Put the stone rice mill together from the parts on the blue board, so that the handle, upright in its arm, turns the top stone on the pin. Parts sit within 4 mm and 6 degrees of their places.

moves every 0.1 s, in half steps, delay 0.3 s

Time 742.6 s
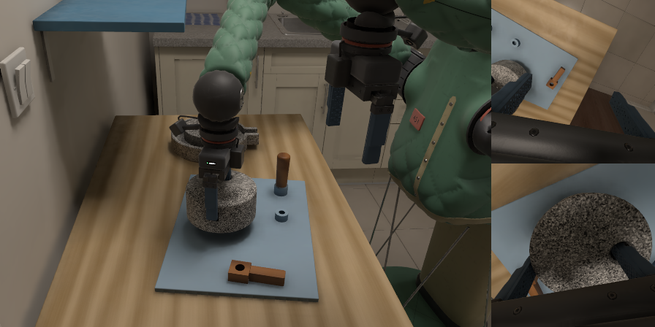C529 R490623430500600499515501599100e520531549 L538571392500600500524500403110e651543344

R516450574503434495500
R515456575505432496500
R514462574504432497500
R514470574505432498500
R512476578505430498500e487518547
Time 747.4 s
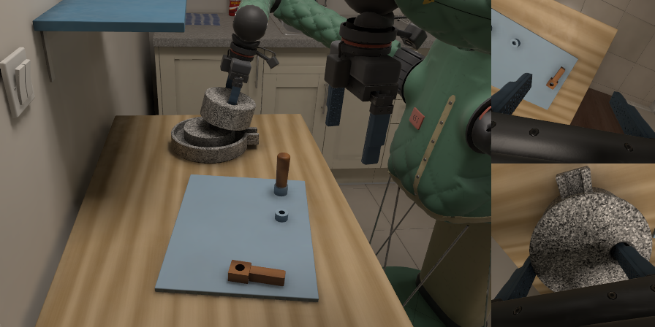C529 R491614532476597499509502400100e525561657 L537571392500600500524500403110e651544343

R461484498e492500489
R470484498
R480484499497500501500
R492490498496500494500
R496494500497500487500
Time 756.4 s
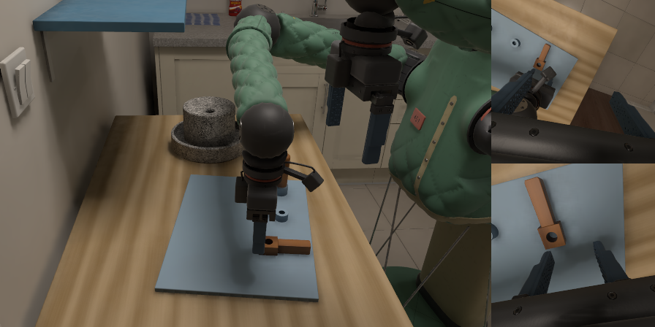C529 R509630408500600500495500400056e510562535 L537571392500600500524500403110e651543344

R516496522
hold
hold
hold
R501510503
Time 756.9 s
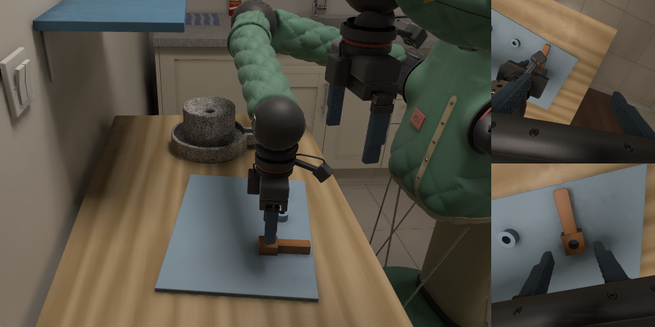C529 R514630415499600500497500400056e508560541 L538571392500600500524500403110e651543344

R503522504
R504534502
R502536501
R502534501
R501526503
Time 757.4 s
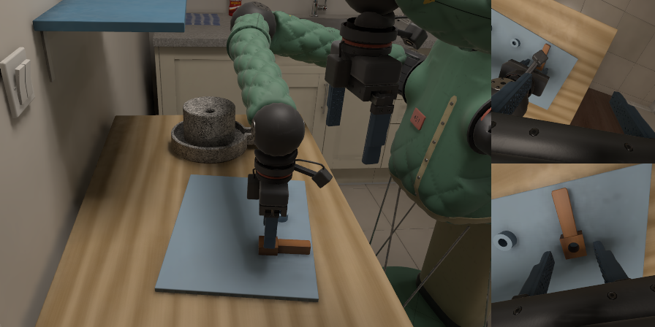C529 R514633415500600500496500400056e508562541 L537571392500600500524500403110e651543344

R501514503
R501502503500498500500e501510489
Re502508487
R504496502500500500460
R504498502500500500460
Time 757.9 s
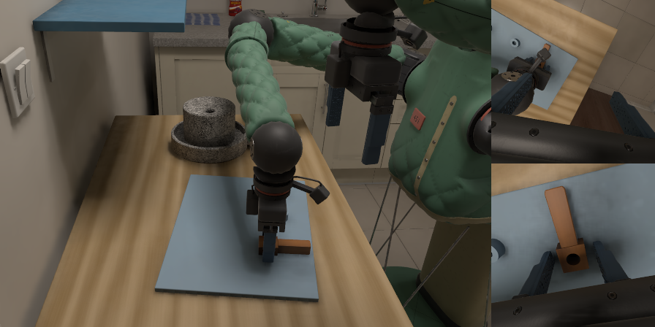C529 R513641415500600500497500400056e507566540 L537571392500600500524500403110e651543344

R501496503498500499460
R501496503498500499460
R501496503500500500490
R501496503500500500490
R501496503500500500490
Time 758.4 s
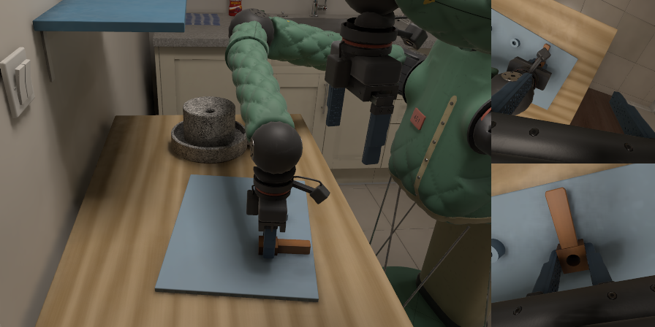C529 R514640415500600500497500400033e507566540 L537571391500600500524500403110e651543344

hold
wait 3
R501478503
R501456507500502500500
R499428529500508500500
R497408555499514497500e500458545
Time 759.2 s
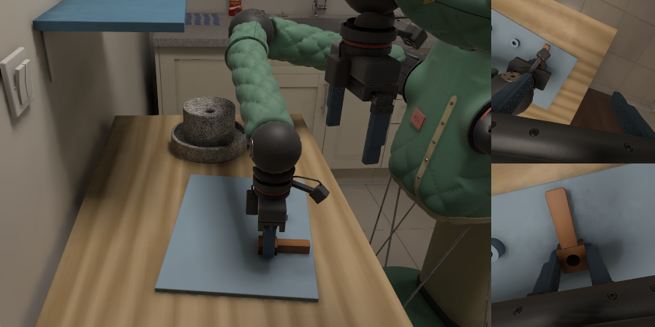C529 R514640415500600500497500400033e507566540 L537571392500600500524500403110e651543344

R492404586498520495500e496454574
R488406606498526495500
R487416617501528494500
R486424623501530494500
R484446631499534493500e496482622
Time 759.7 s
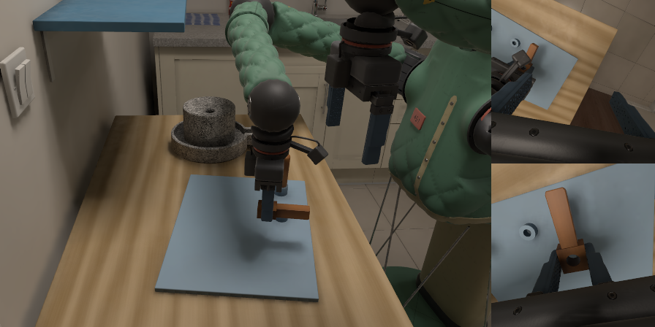C529 R512622425502600499488500401033e507555552 L537571392500600500524500403110e651543344

R483472633497534492500e500492628
R481486641497536492500e502504636
R481496641499536493500e506514633
R479498642498536495500e513516637
R481498638496534494500e521520634
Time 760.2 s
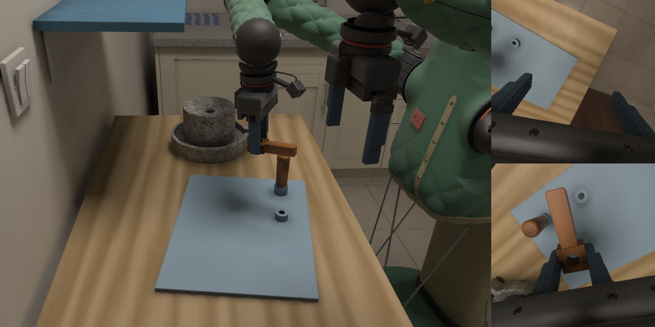C529 R508607458506600496460499408033e507547586 L537571392500600500524500403110e651543344

R482498637496534494500e528524634
R479498638496536494500e536526631
R476498638496536495500e543530630
R473496639496536495500e550534629
R473498635496534495500e553538620
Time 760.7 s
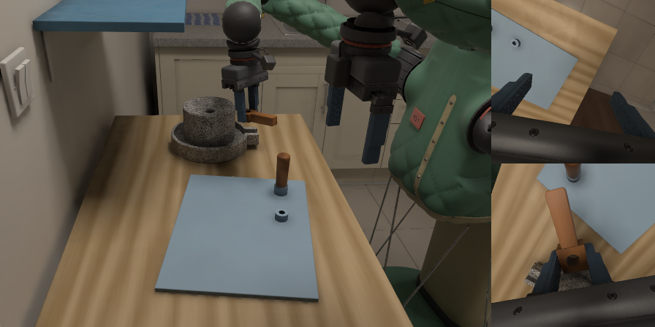C529 R503606494510599490433500425033e513550625 L537571392500600500524500403110e651544343

R470498637496534495500e560542616
R468496632495534497500e562542606
R465498633495534497500e567546602
R460516630495534497500e565552592
R453538627496534498500e558558579
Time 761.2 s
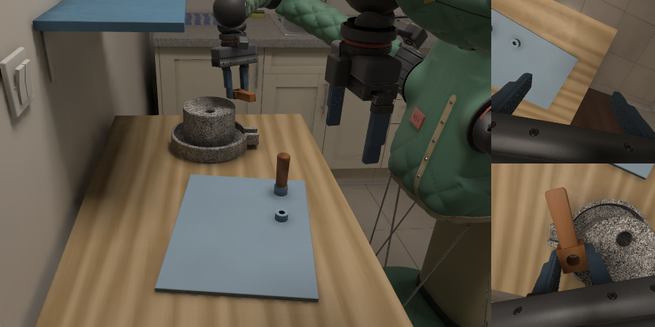C529 R496606530510598482413500451033e528559660 L537571392500600500524500403110e651544343

R442558605498532499500e540552554
R434572585500530500500e525544535
R442562538502520501500
R459546501502514501500
R479522485
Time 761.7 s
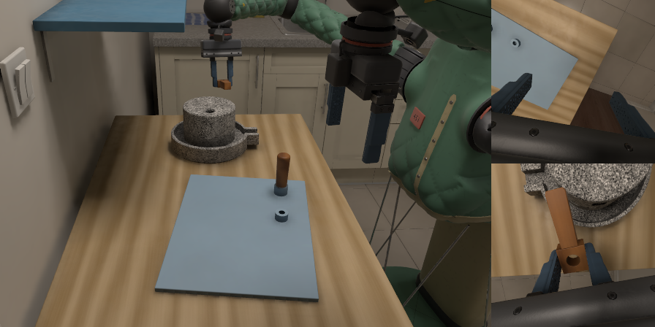C529 R484614563505597476402500480033e546572684 L538570392500600500524500403110e651544343

hold
R503496499499500502500
hold
hold
R501498494
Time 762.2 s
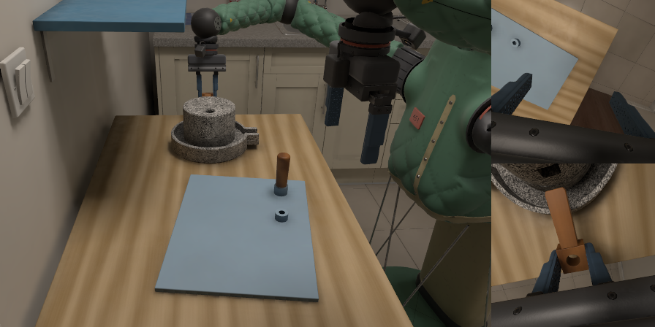C529 R474625566503597476400501491033e545576684 L537571392500600500524500403110e651544343

R502500487
R504500484
R505498487
R504496493
hold
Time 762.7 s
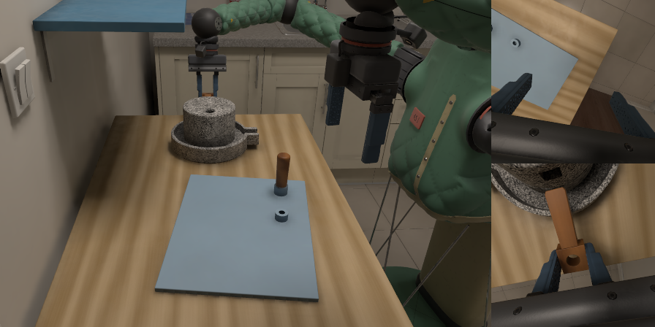C529 R475625565502597476400500491033e544576684 L537571392500600500524500403110e651544343

R502498501
R502498501
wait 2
R503496499
hold
R503498499
hold
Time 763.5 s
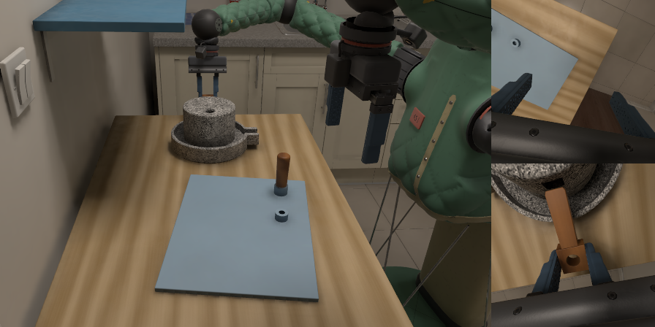C529 R475625563502597476400500491033e543575683 L537571392500600500524500403110e651544343

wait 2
R502498496502500501500
R502498492508500502500
R503494495515500501500
R504488497520500501500
R503484499521500502500e475466465
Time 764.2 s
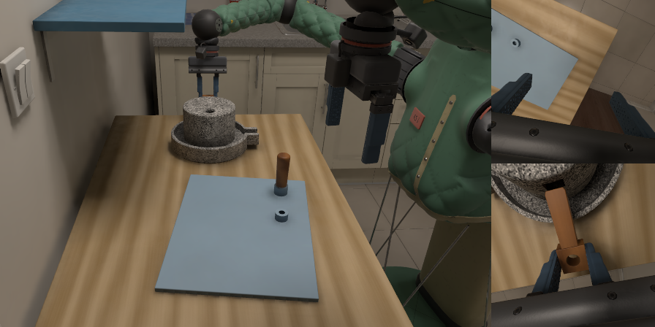C529 R475625563502597476400500491033e543575682 L537571392500600500524500403110e651544343

R501484498521500502500
R502484496519500503500
R503486495514500503500
R502490496508500502500
hold
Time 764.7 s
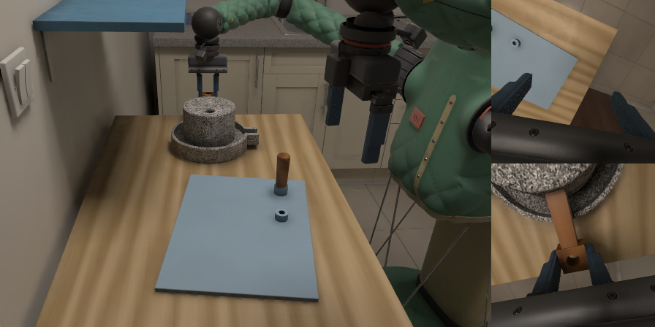C529 R475623562501600493400500491033e538568676 L537571392500600500524500403110e651544343

hold
R503496490
R505496478
R506496467
R506496467500502500500
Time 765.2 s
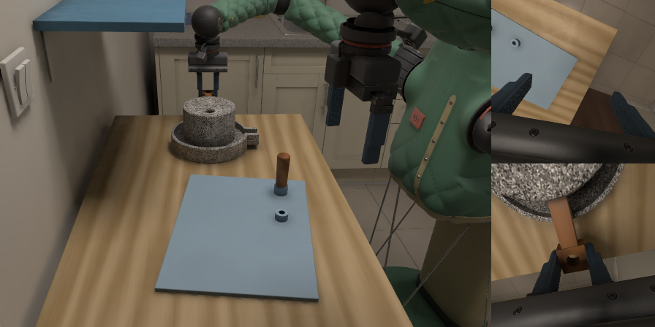C529 R475621561500600499400500491033e536565673 L537571392500600500524500403110e651544343

R504496475
R503496486
hold
hold
hold
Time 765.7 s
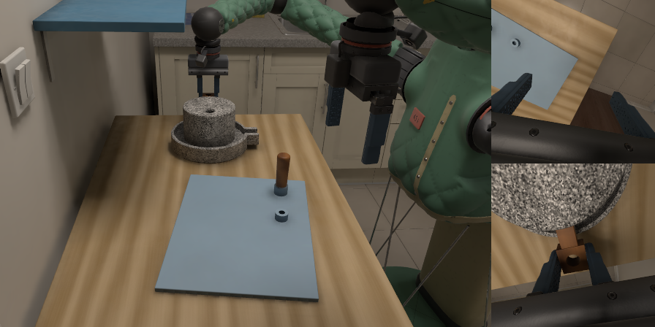C529 R476621554500600500400500492033e532564667 L537571392500600500524500403110e651544343

hold
R503496499500500500519
hold
hold
hold
hold
